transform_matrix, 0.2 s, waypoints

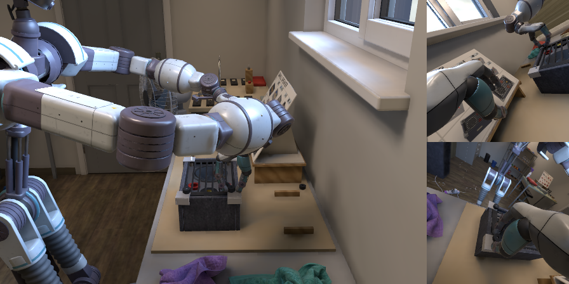R 636 -84 1007, -3 -1 -100, -95 31 2, 19, tips 22 37 153, 34 77 155, 9 76 155. L 681 357 1034, 32 -35 -88, -58 67 -47, 58, tips 22 -18 153, 34 -97 155, 9 -97 155. Base. Camera 607 -1193 1588, -2 93 -37, 100 1 -3
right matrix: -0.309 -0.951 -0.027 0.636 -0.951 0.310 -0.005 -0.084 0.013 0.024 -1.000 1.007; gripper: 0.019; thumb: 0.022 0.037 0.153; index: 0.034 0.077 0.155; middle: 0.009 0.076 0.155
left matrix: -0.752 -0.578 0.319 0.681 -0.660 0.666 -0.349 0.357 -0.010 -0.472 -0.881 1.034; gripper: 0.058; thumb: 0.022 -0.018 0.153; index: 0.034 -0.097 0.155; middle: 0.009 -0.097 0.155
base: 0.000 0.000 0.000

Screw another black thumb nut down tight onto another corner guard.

right matrix: -0.724 -0.690 -0.017 0.635 -0.690 0.724 0.021 -0.086 -0.002 0.026 -1.000 1.006; gripper: 0.000; thumb: 0.023 0.052 0.148; index: 0.033 0.068 0.152; middle: 0.008 0.069 0.151
left matrix: -0.751 -0.578 0.318 0.681 -0.660 0.666 -0.348 0.356 -0.011 -0.471 -0.882 1.034; thumb: 0.021 -0.018 0.153
